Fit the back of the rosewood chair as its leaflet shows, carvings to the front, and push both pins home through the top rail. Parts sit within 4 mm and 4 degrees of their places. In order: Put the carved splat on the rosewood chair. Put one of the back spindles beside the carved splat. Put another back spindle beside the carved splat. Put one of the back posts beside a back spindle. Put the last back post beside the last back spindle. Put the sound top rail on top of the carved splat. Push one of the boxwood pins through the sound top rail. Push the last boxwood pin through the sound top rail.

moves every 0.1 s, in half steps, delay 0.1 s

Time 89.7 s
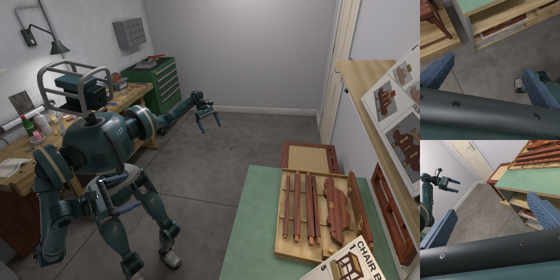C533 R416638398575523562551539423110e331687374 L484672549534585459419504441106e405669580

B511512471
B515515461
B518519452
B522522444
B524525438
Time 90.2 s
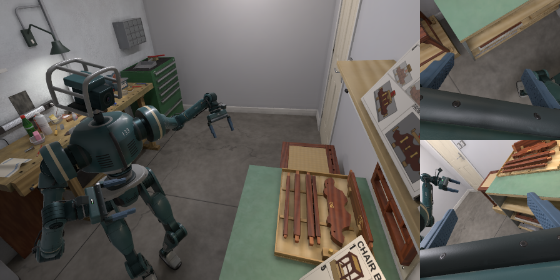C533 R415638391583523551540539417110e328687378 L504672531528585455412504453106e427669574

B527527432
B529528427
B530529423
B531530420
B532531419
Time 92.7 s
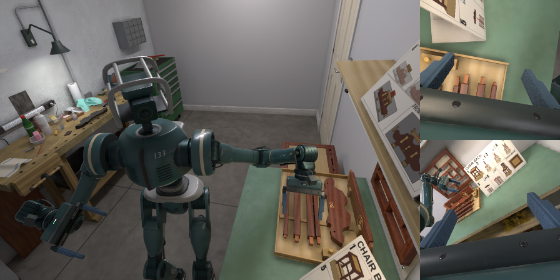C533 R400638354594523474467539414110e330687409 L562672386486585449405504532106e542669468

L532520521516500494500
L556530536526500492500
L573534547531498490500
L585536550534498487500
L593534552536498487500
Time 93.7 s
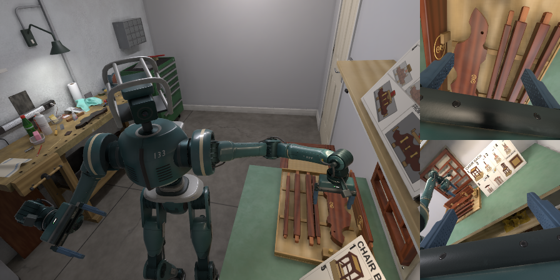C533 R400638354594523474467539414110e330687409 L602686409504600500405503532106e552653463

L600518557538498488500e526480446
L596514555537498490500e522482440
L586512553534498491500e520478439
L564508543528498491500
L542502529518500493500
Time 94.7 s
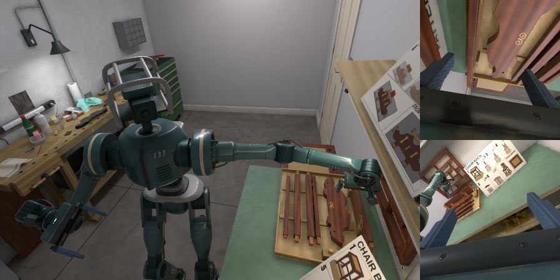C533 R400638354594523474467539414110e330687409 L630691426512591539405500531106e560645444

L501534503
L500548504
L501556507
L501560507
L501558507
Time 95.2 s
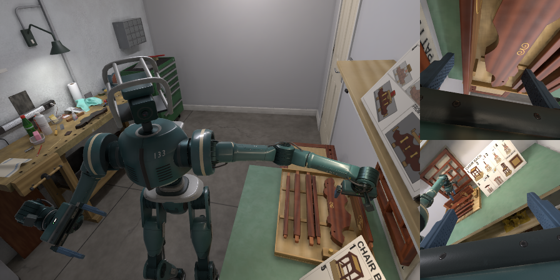C533 R400638354594523474467539414110e330687409 L630703427512591539405500530106e559647444

L500546504
L501532503
L500518500
hold
hold
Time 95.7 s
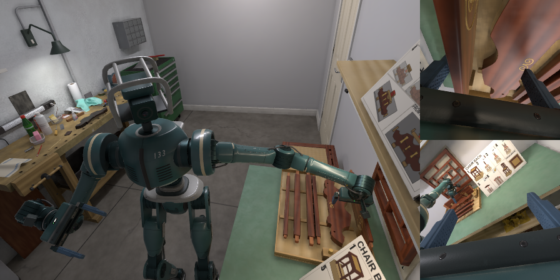C533 R400638354594523474467539414110e330687409 L630712428512591539405500531106e558650442

L500498500500498500460
L500500500500498500460
L501500498500500500460
L500500500499500502460
L495500502501500503460
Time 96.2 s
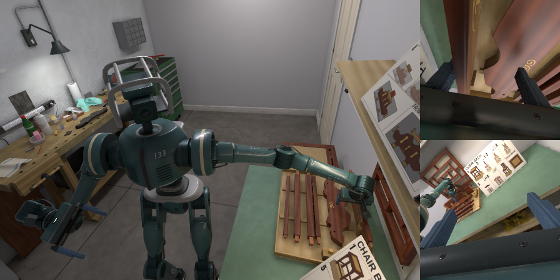C533 R400638354594523474467539414110e330687409 L631712428513591539405501530080e559650442

L489500504501500503460
L487500505500500504460
L490500507500500504460
hold
hold
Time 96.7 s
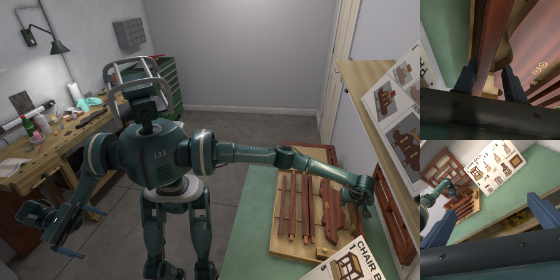C533 R400638354594523474467539414110e330687409 L631712427513592538405501531034e559650442

hold
hold
L491502505503498503512
hold
hold
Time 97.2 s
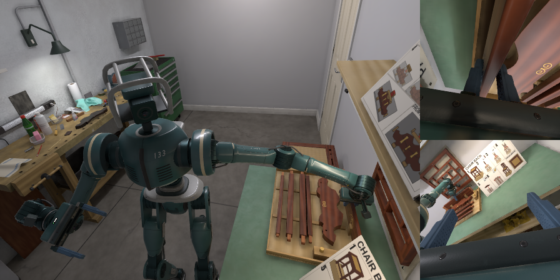C533 R400638354594523474467539414110e330687409 L630712428512591539405500530026e559650442

L499500502
L499500502500500500500
hold
hold
hold
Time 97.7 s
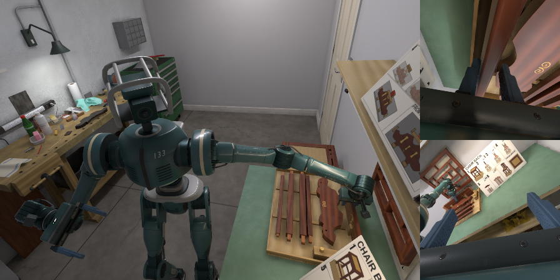C533 R400638354594523474467539414110e330687409 L630712428512591539405499530030e559650442

L504512500
L506526501
L506532501
L506526501
L504514502
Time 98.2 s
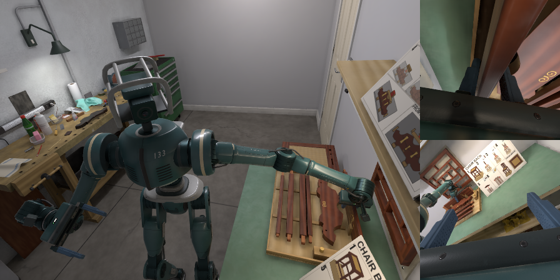C533 R400638354594523474467539414110e330687409 L631717428511591539405499530030e559651439

hold
L500500500
L500500500500500500470
hold
hold
hold
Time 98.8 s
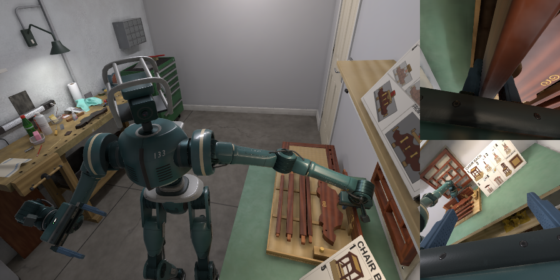C533 R400638354594523474467539414110e330687409 L631718428512591539405499530020e559652438

hold
hold
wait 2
L496480500
L496458500
L493428501e501486529
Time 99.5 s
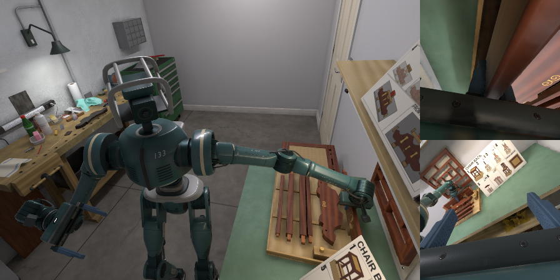C533 R400638354594523474467539414110e330687409 L632718428512591539405499530014e559651438

L488416508497500501500e499486541
L471428527490502498500e485502583
L452444549485504495500e463536608
L444450558478502490500e445556611
L436458555474502491500
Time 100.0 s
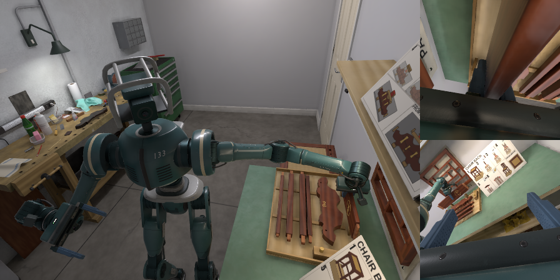C533 R400638354594523475467539414110e330687409 L627700433515594531405505532014e555652456

L432464546473504492500
L429468537471506496500
L442476523477506498500
L458484510483504499500
L479490502491502500500
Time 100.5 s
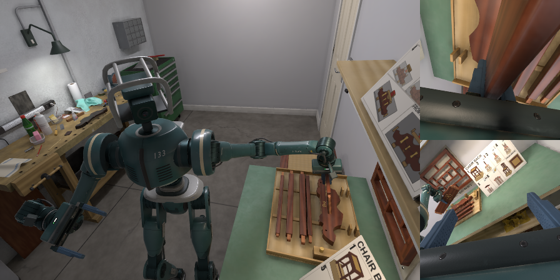C533 R400638354594523475467539414110e330687409 L610692445522597507407518533014e538664478

L493494501
hold
hold
B499501500
B494502500
B486503500
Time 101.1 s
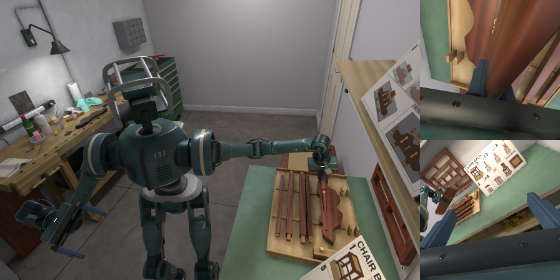C533 R400638354594523474467539414110e331687409 L607691445521598503408519533014e536665479

B477505500
B469506500
B462508500
B455510500
B449511500
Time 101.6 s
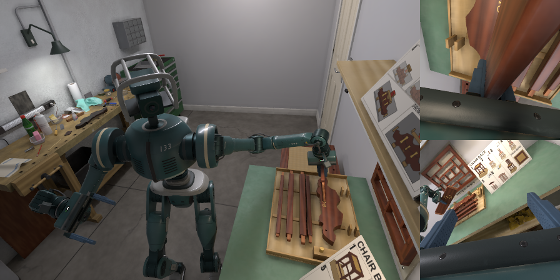C533 R404638367594523475467539414110e335687422 L611691458521598503408519533014e540665492

B443512499
B439513499
B436514500
B433515500
B432515500
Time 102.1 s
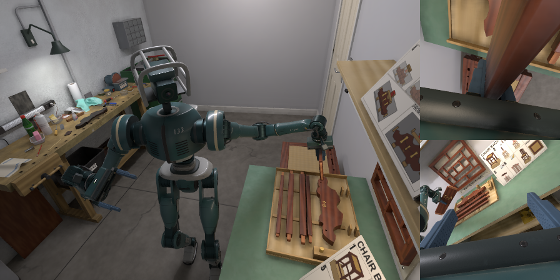C533 R414638397594523474467539414110e344687452 L621691488521598503408519533014e550665523

B432515500
B432515500
B433514499
B436514499
B440513500
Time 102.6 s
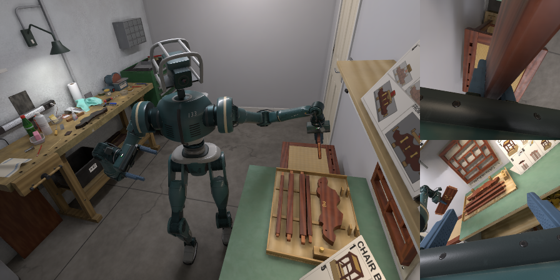C533 R426638433594523474467539414110e356687489 L633691524521598503408519533014e562665559

B445512500
B450511500
B456509500
B462508500
B470506500
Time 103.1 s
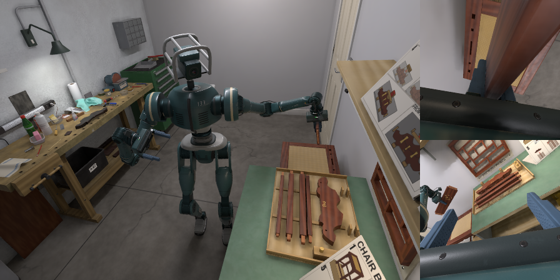C533 R435638462594523474467539414110e365687517 L642691553521598503408519533014e571665587

B479505500
B487503500
B494502500
B496503500
B491507500
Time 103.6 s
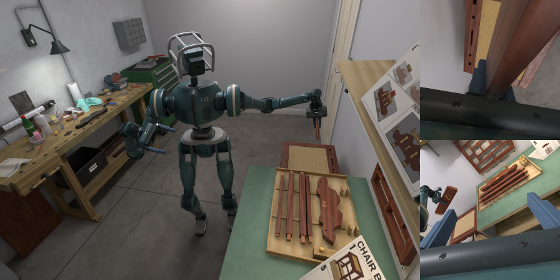C533 R438638472594523474467539414110e369687527 L645691563521598503408519533014e574665597

B484513500
B477519500
B471525500
B466528500
B462531501
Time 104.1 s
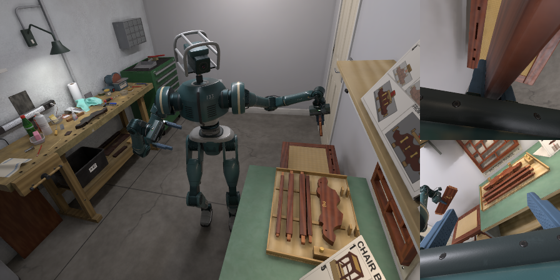C533 R447638480594523474467539414110e377687536 L654691571521598503408519533014e583665606

B460534501
B458535500
B457536500
B458535500
B459535501
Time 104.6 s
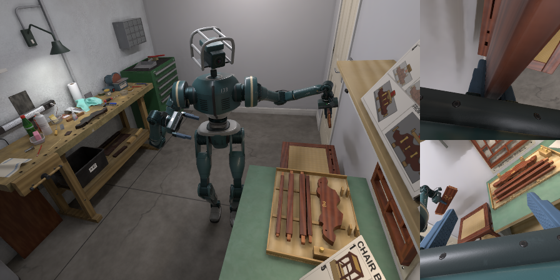C533 R468638501594523474467539414110e398687556 L675691592521598503408519533014e604665626

B461533501
B464530500
B469525500
B474521500
B480517500
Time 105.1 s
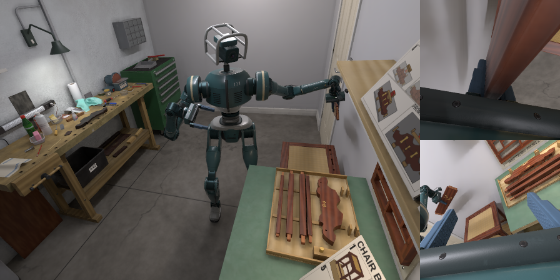C533 R487638519594523474467539414110e417687574 L694691611521598503407519533014e622665645

B487512500
B494506501
hold
hold
hold
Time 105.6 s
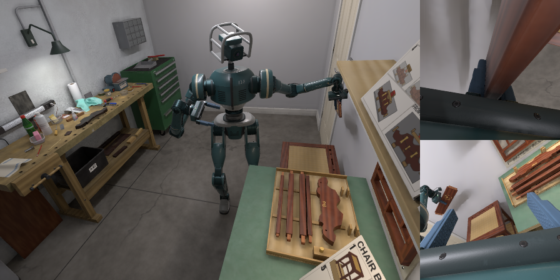C533 R493638525594523475467539414110e423687580 L700691617521598503407519533014e628665651

hold
hold
hold
L492498492494500504500
L484502482486502507500
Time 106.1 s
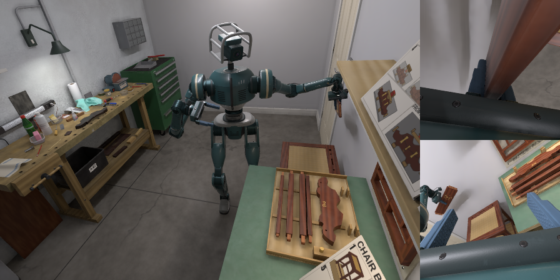C533 R493638525594523475467539414110e423687580 L699691616521598502407519533014e628665651

L477504472477502512500
L472504468471504516500
L471504466468504519500
L471506466468504519500
L471506467468504519500e491514496
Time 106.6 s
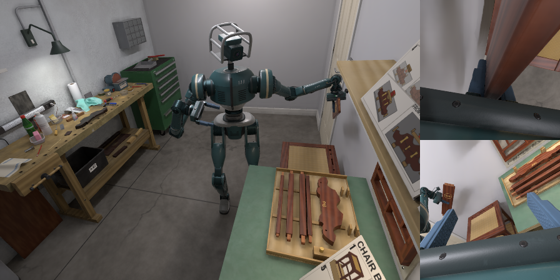C533 R493638525594523475467539414110e423687580 L693693608507597477406514531014e627670648

L472504468469504517500e491512500
L473504466469504517500e491512500
L471506466468504519500e490508502
L470508463468504519500e488514497
L471508461468502519500e486516496
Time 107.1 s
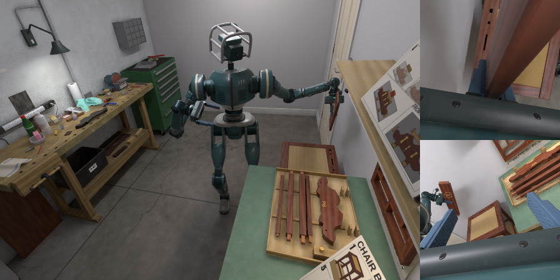C533 R493638525594523475467539414110e423687580 L685695599490585449405507531014e624674648

L470510458467502516500e486518498
L469514456467502516500e483526490
L467518451467500516500e479534482
L467522446467500516500e478530486
L466528439468500514500e474536480
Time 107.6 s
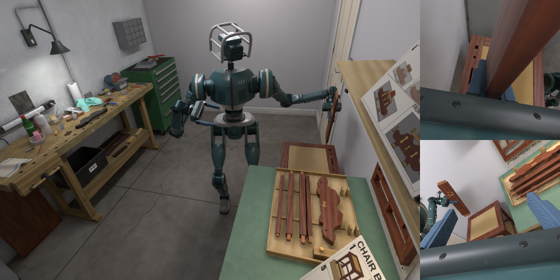C533 R493638525594523475467539414110e423687580 L677700586477562425405502531014e619680645

L465532436468500512500
L471528446475500511500
L479520462483500508500
L488510482
L496502494497500501500
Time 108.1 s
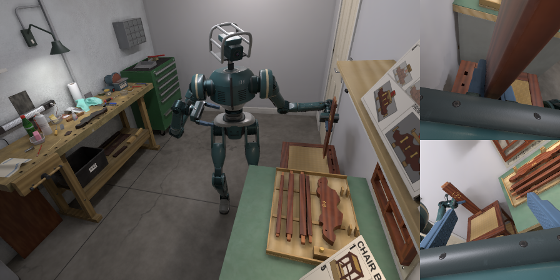C533 R493638525594523475467539414110e423687580 L669708572472541413405500531014e613690638

hold
hold
L519502497
L539506491
L557512484501498498500
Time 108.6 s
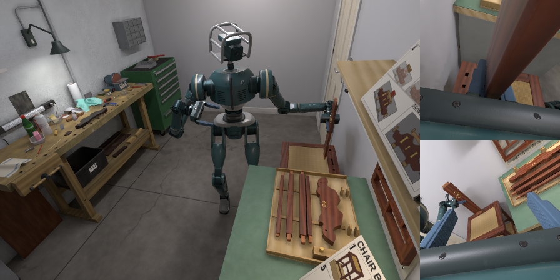C533 R493638525594523475467539414110e423687580 L672708572472541413405500531014e614690637

L565518481
L550522485
L527526492
L510518498
hold
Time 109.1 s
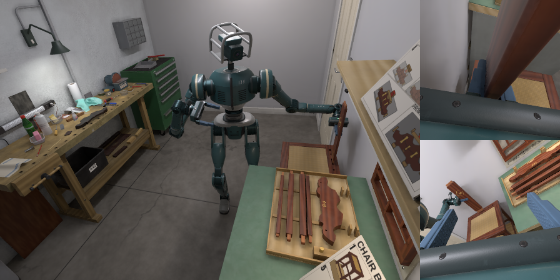C533 R493638525594523475467539414110e423687580 L684715568473541413405500530014e625685630

hold
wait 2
L499500502
L500504500
L500508500
L500508500
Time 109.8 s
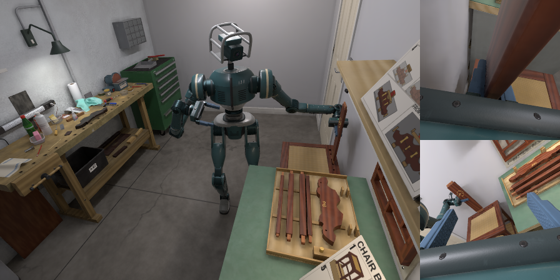C533 R493638525594523475467539414110e423687580 L684716568473541413405501530014e626685629

L500510500
L500508500
L500508500
L499510502
L499510502
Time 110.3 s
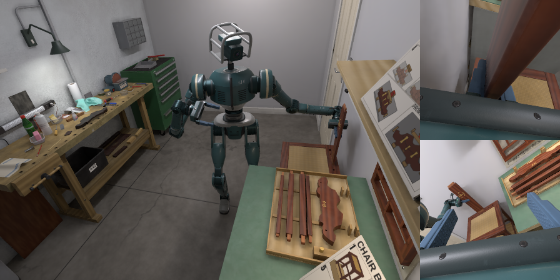C533 R493638525594523475467539414110e423687580 L684718568473541413405500530014e626685628

L500510500
L500510500
L500508500
L502508501
L502508501
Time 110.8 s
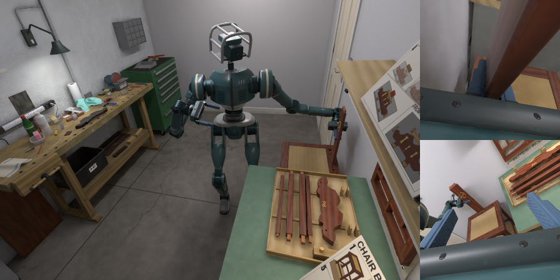C533 R493638525594523475467539414110e423687580 L684722568473541413405500530014e626685627

L499510502
L499510502
L499510502
L500510500501500498500
L500510500
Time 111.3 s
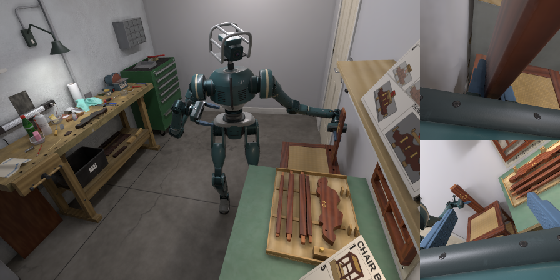C533 R493638525594523475467539414110e423687580 L684725568473541413405500530014e627685626

L501512503
L502516501
L500500500
hold
hold
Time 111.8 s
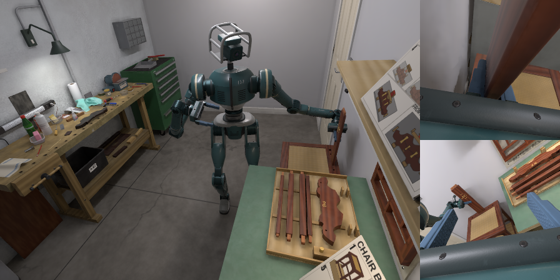C533 R492638525594523475467539414110e423687580 L684725568473541413405500530014e627685626

hold
hold
hold
L500502500500500500515
hold
hold
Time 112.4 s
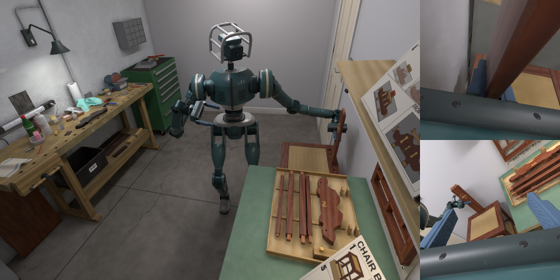C533 R493638525594523475467539414110e423687580 L684725568473541413405500530014e627685626

hold
hold
hold
hold
hold
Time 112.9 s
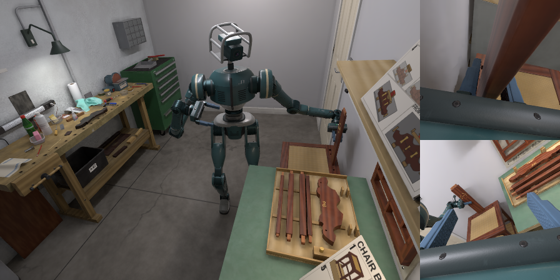C533 R493638525594523475467539414110e423687580 L684725568473541413405501530029e627685626

hold
hold
L506498520
L514494543
L522492569
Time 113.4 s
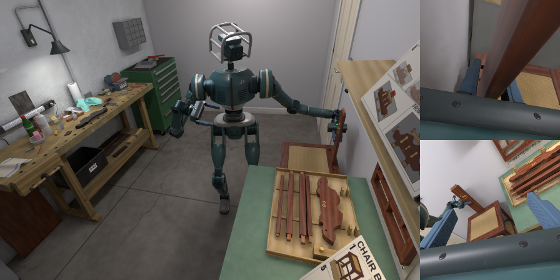C533 R493638525594523475467539414110e423687580 L684725569473541413405500530029e627685627

L524490585503498499500
L501488581513494501500
L474486569522490505504
L454486554530488507500e430516574
L445486539533488506500
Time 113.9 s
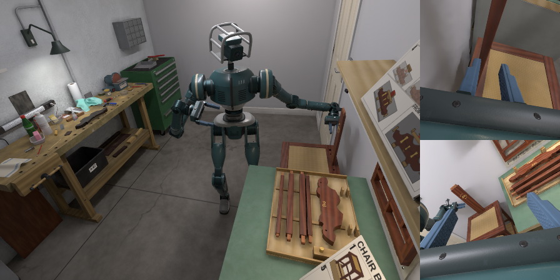C533 R493638525594523475467539414110e423687580 L686722589476548416403497526033e626680638

L446488529533486506500
L447490525533488506500
L451490522533488506500
L457492518533488506500
L463494514533488504500
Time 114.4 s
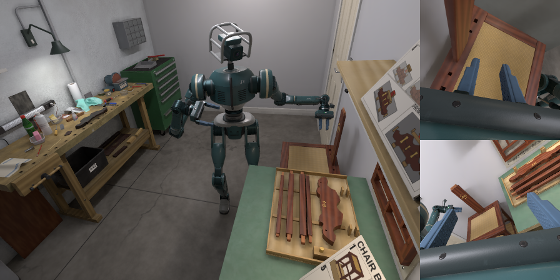C533 R493638525594523475467539414110e423687580 L672719598483572432401486510033e609680654

L467496511533490504500e484484521
L474498510533490504500e494488513
L480500506531490505500e502494505
L488500501524492504500e506502496
L494500499517494501500e506506492
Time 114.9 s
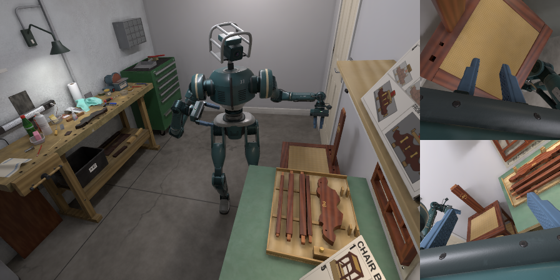C533 R493638525594523475467539414110e423687580 L664718601486589456402482495033e606676660

hold
hold
hold
R500496500 L500496500
R500482500e500482500 L500482500e501484498
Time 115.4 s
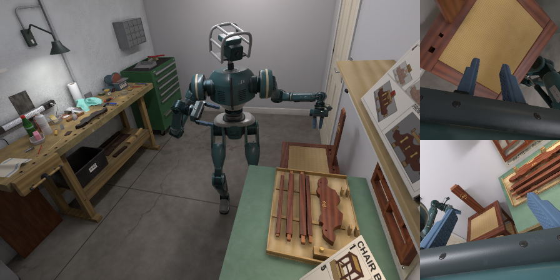C533 R493638525594523475467539414110e423687580 L663718601487592462402482491033e606677659

R500466500e500464500 L500466500e501466498
R500454500e500456500 L500454500e503456499
R500450500e498454495 L500450500e502454501
R500452500e500454496 L500452500e502456501
R500460500e499460502 L500460500e501458498
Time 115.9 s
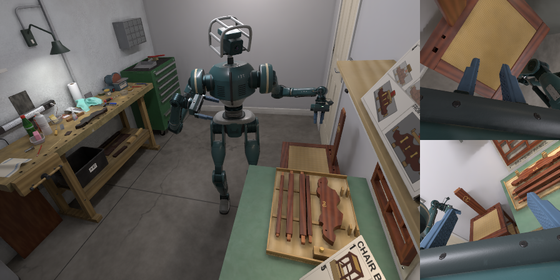C533 R493627525594523475467539414110e423678579 L663707601487592462402482491033e606668659

R500472500e502468510 L500472500e499464497
R500488500
hold
hold
hold
